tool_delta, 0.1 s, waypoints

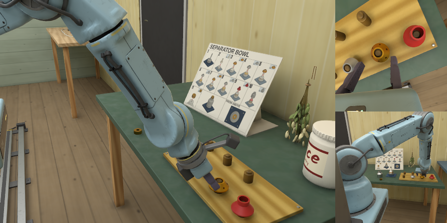R 108 403 543, 55 83 11, 19 0 -98, 63. Base. Camera 449, 0 38 93, 100 0 0

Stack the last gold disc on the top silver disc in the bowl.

R503504509500500500500 B500501500
